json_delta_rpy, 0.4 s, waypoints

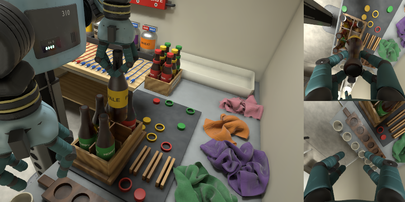R 430 -351 310, 0 0 -100, 64 77 0, 43, tips 19 -29 131, 19 30 131, -19 30 131, -19 -29 131. L 399 -78 372, -1 0 -100, 95 32 -1, 23, tips 19 18 130, 19 -21 131, -19 -5 127, -19 5 126. Base. Camera 651 -456 608, -28 76 -59, 90 42 11

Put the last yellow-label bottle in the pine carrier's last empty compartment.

{"right": {"position": {"x": -0.6, "y": -0.3, "z": -0.1}, "grip": 0.38, "index": {"index_x": 0.0, "index_y": 0.0, "index_z": -0.1}, "middle": {"middle_x": 0.0, "middle_y": -0.7, "middle_z": -0.1}, "ring": {"ring_x": 0.0, "ring_y": -0.6, "ring_z": -0.1}}, "left": {"position": {"x": 0.3, "y": 2.1, "z": -107.3}, "rotation": {"roll": -0.3, "pitch": 0.5, "yaw": 0.6}, "grip": 0.07, "thumb": {"thumb_x": 0.0, "thumb_y": -18.0, "thumb_z": -7.0}, "index": {"index_x": 0.0, "index_y": 30.8, "index_z": -14.2}, "middle": {"middle_x": 0.0, "middle_y": 14.9, "middle_z": -9.0}, "ring": {"ring_x": 0.0, "ring_y": -14.9, "ring_z": -9.0}}, "base": {"forward": -0.1, "left": -0.1, "turn_left": 0.0}}
